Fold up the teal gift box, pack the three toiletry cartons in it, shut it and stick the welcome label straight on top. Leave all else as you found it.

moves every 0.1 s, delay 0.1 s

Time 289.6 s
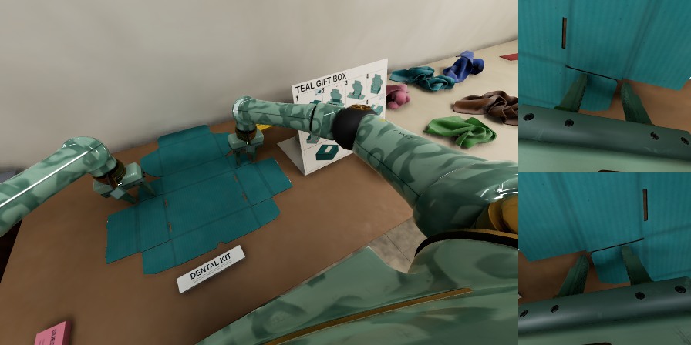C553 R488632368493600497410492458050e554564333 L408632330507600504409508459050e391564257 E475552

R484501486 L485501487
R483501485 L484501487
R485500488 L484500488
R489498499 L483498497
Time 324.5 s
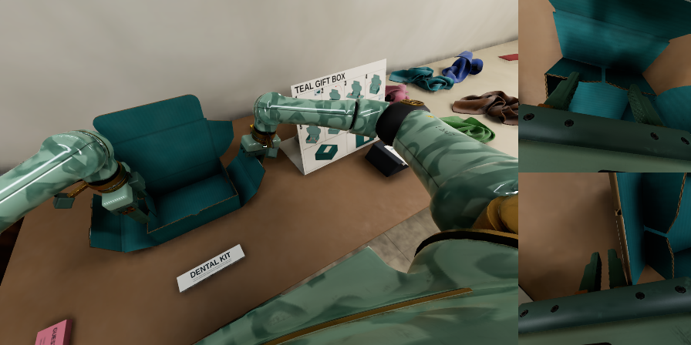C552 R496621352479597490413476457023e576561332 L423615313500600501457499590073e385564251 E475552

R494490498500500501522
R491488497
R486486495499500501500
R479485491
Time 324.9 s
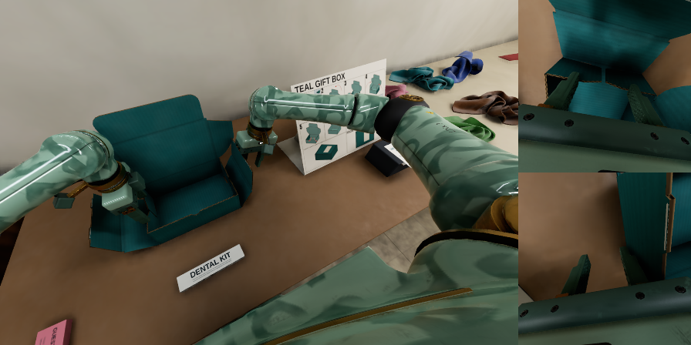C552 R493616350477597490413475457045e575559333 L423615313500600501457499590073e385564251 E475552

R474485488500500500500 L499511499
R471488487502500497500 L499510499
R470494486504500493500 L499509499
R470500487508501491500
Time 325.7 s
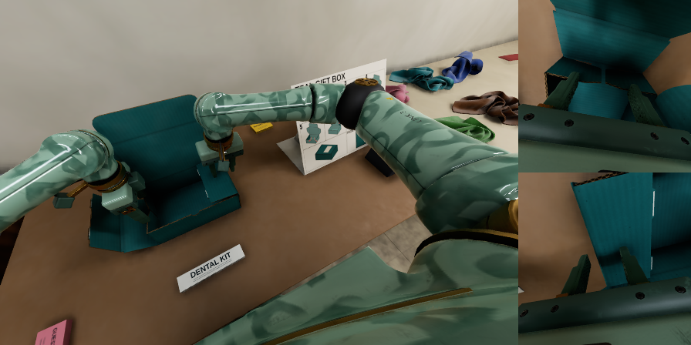C552 R474612340491599508411495455045e552552337 L424615313500600501457499590074e385564251 E475552

R499517502510500500495
R502522503513500503500 L500507499
R505527503516500506500 L500504499
R505529502516500507495 L500501499
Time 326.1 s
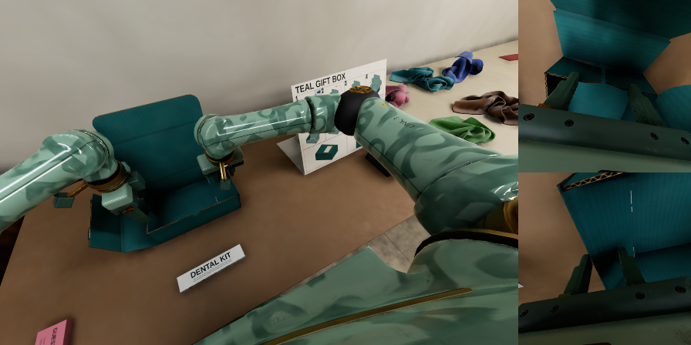C552 R474619341487596525410500455041e551556336 L424615313500600501457499590074e385564251 E475552

R503527501513500507500 L499499499
R505519502508500504494
R509511503
R508507503501500500495
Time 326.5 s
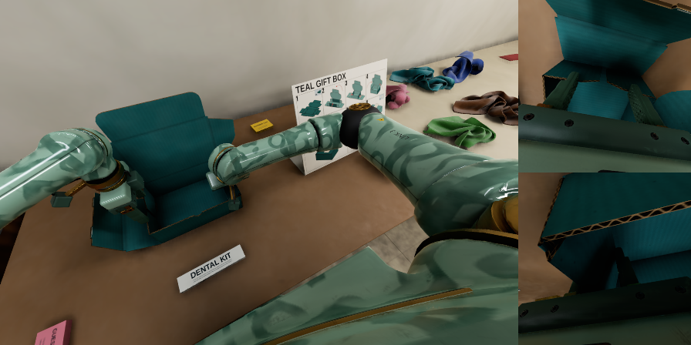C552 R475627341480590540410500455031e556563334 L423614312500600500457500590075e385563250 E475552

R505506502500500499500
R502506501500500499495
R502506501
R502507501
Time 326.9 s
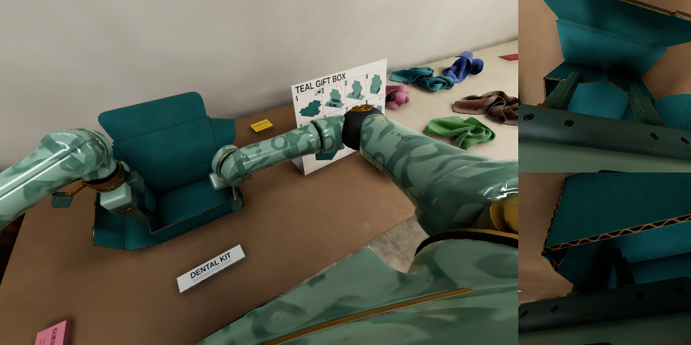C552 R476628342480589540411500455025e557564333 L423614312500600500457500590075e385563250 E475552

R501508500500500499495
hold
R501508500500500500505
hold
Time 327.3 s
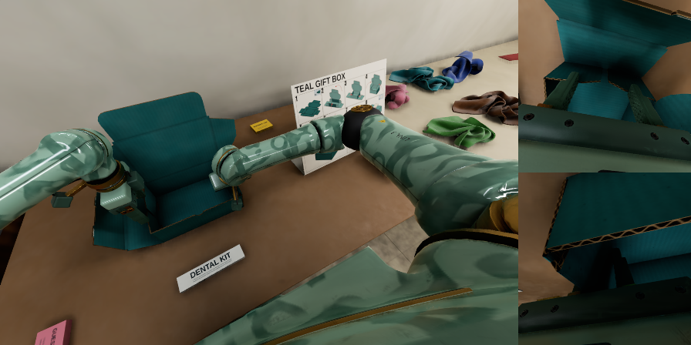C552 R476628342480590540411500455024e557564333 L423615312500600500457500590074e385563251 E475552

R501507500500500500505
hold
hold
R500507500500500500505
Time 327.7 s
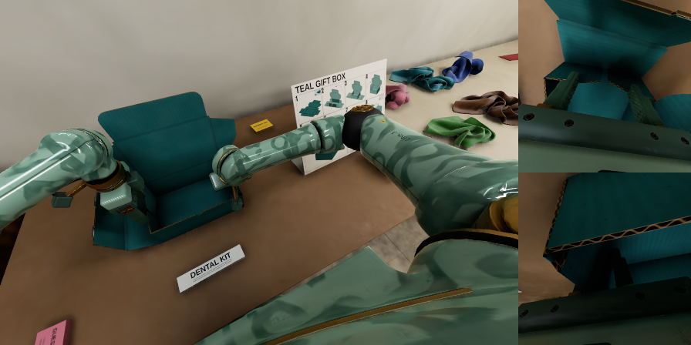C552 R476628342480590540410500456023e557564333 L423615312500600500457500590075e385563251 E475552

R500507500500500500490
R500508500
R499509500501499500490
R499509499501500500491
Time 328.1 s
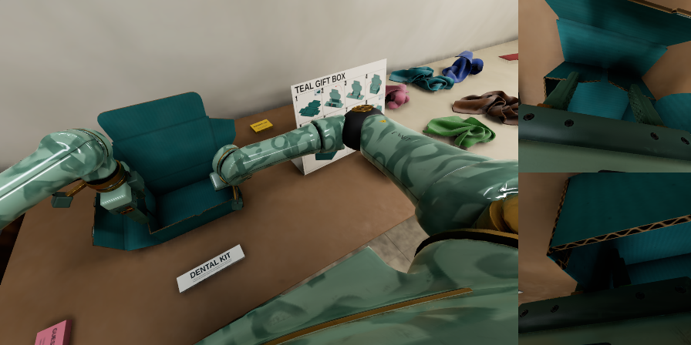C552 R476629342480590539410500456017e557564333 L423614312500600500457500590075e385563251 E475552

R499510499501500500492
R499510499501500500492
R499510500501500500493
R500509499501500500494
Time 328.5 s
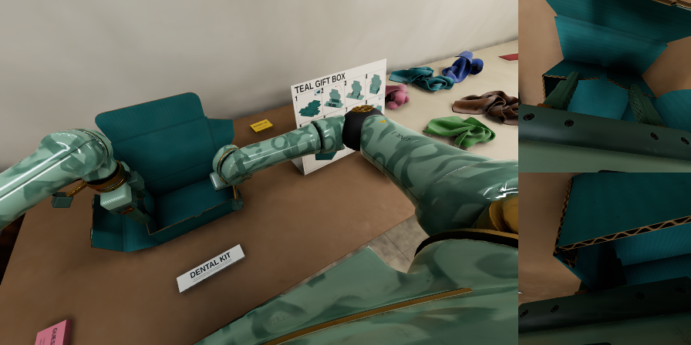C552 R476629342480590539411500455012e557565334 L423615312500600500457500590075e385564251 E475552

R499509499501500500494
R499509499501500500495
hold
hold
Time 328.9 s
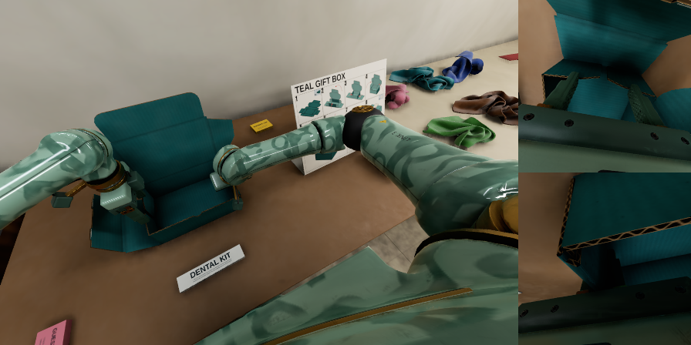C552 R476629342480590539411499455009e557565333 L423614312500600500457500590075e385563251 E475552

hold
hold
hold
R499510499501500500508
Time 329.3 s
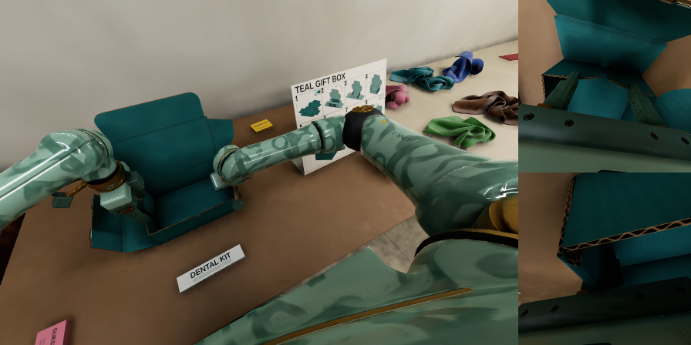C552 R476629342480590539411499455009e557565333 L423615312500600500457500590075e385563251 E475552

R499512499
R500514500
R500516500
R501517500501501500508 L500501500
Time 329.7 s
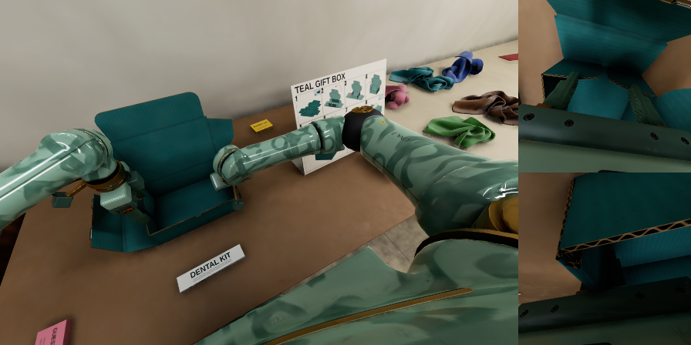C552 R476630342480590538411499455010e557565334 L423614312500600500457500590075e385564251 E475552

R501517501
R501516501
hold
R501516502503500501500
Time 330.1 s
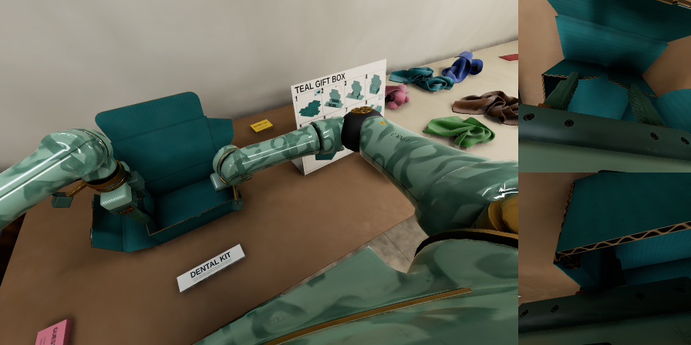C552 R476630342481591537411500455011e557565334 L423614312500600500457500590074e385564251 E475552

hold
hold
hold
hold
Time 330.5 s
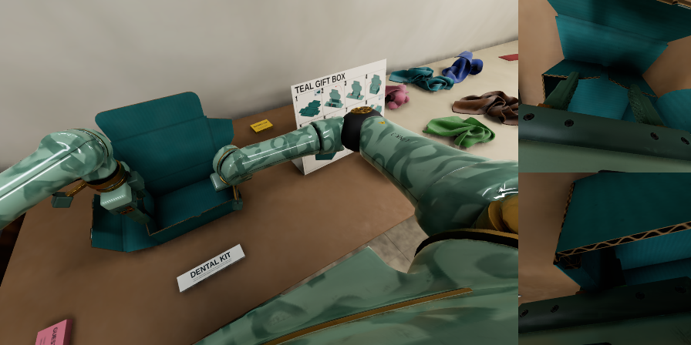C552 R476630342481591537411500455010e557565334 L423614312500600500457500590074e385564251 E475552

hold
hold
hold
hold
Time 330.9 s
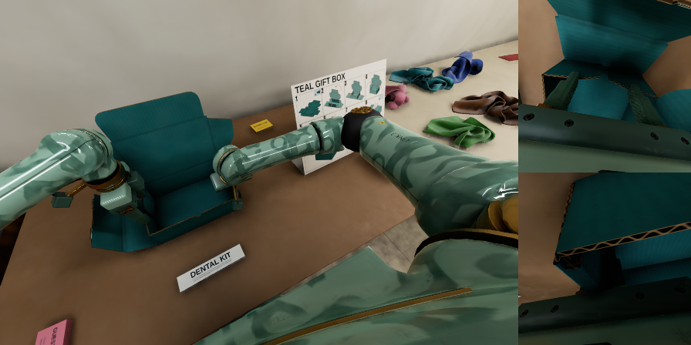C552 R476630342481591537411500455010e557565334 L423614312500600500457500590074e385563251 E475552

hold
hold
hold
hold
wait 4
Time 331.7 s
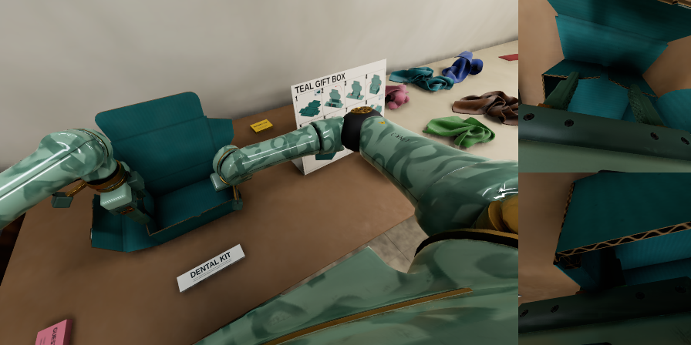C552 R476630342481591537411500455010e557565334 L423614312500600500457500590074e385563251 E475552

hold
hold
hold
hold
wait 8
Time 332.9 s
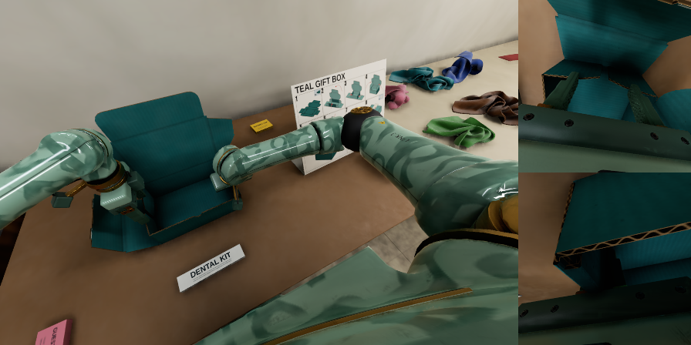C552 R476630342481591537411500455010e557565334 L423614312500600500457500590074e385563251 E475552

hold
hold
hold
hold
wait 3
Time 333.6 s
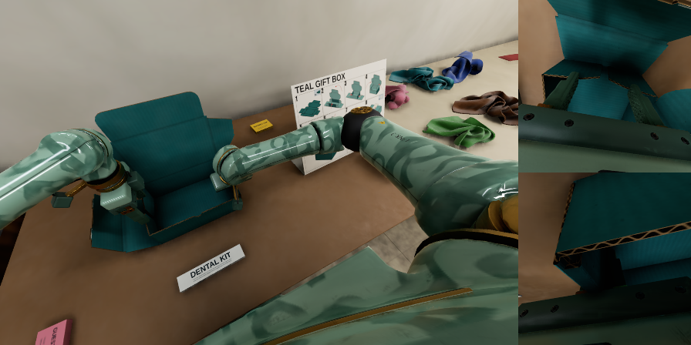C552 R477631342481591537411500455010e557565334 L423614312500600500457500590074e385563251 E475552

hold
hold
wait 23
L500498501500498500500
L502480498500488500500
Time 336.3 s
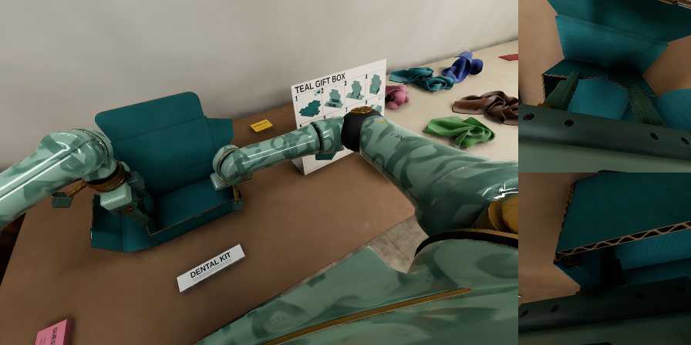C552 R477631342481591537411500455010e557565334 L423614312500600500457500590074e385563251 E475552

L502461494500477500495
L494456489500470500500
L484464485499467499495e485471485
L469479481499467499500e482481473
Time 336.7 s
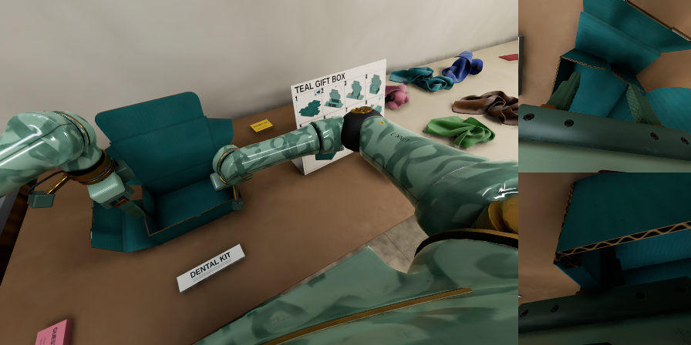C552 R476631342481591537411500455010e557565334 L423602309500600501434499575070e381554250 E475552

L458492479499468499495e482489465
L452500478499469500500
L452502478499469500495
L455508479499469500500
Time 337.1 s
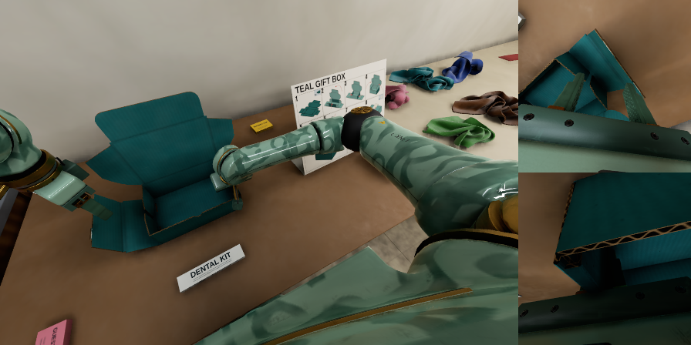C552 R477631342481591537411499455010e557565334 L408596301500600501407500537059e374548236 E475552

L460514482499468500495
L473529488499468500500
L488543496499469500496
L497552501499470500500
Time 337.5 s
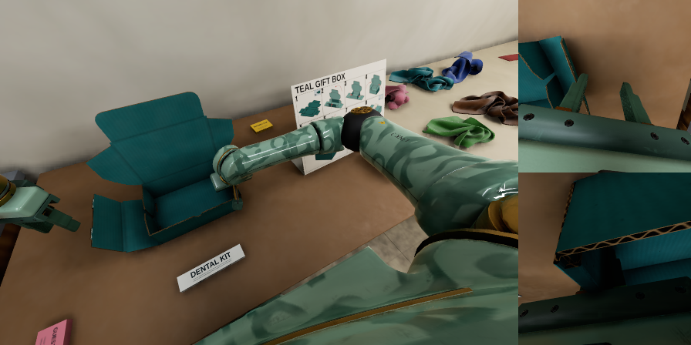C552 R477631342481591537411499455010e557565334 L392603293501600501400501491049e370548224 E475552

R501515502 L502550503500472500500
L509533506501482498500
L516514509503493495500
L519503511504499494500
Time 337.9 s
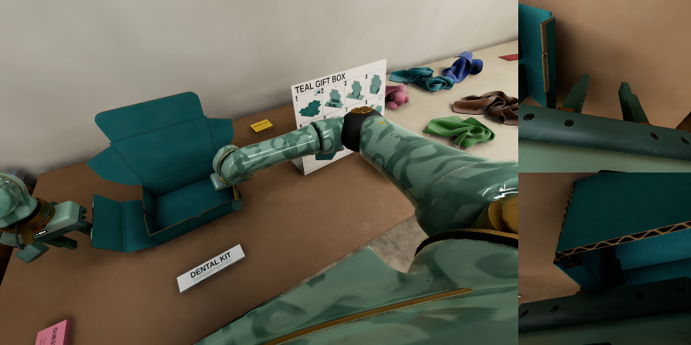C552 R477631342481591537411500455010e557565334 L393621293501600501411502455045e372555224 E475552

L519501511504501494500
L518497511503501494500
L515492509503500494500
L513488509503500494500
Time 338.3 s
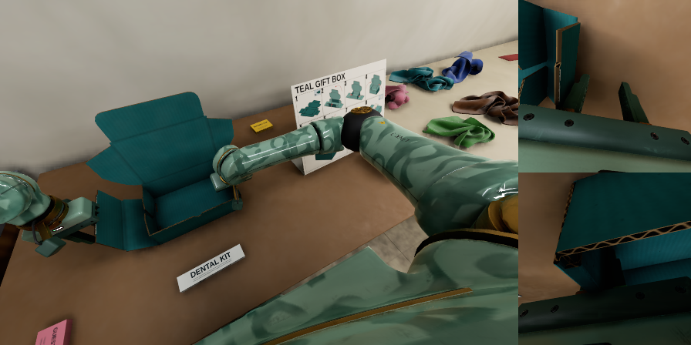C552 R477631342481591537411499455010e557565334 L401621297510599505411511455045e372557226 E475552

L513488508503500495500
L517487510503500493500
L522485513504500492500
L526484515
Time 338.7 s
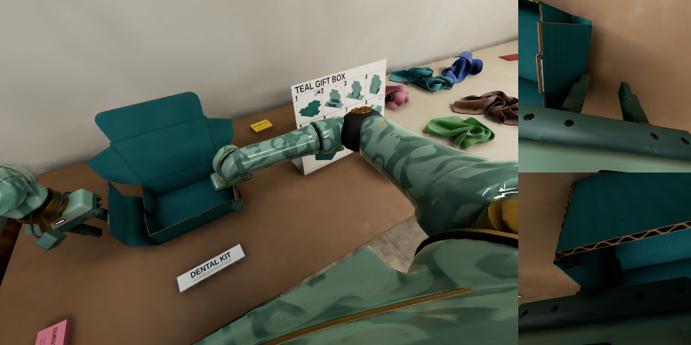C552 R477631342481591537411499455010e557565334 L407616300518598510413521456045e372556227 E475552

L528484515
L529489516498501502500
L529495516496500506500
L528501516497499512500
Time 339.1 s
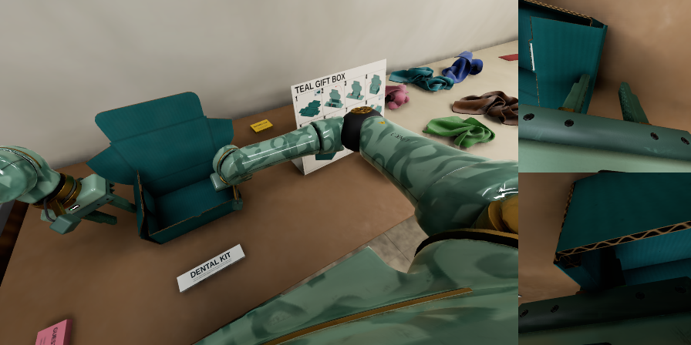C552 R477631342481591537411500455010e557565334 L418610306521597511413524456045e374555235 E475552

L526505515500499516500
L516510512503500515500
L505513508505500511500
L498514505506499509500
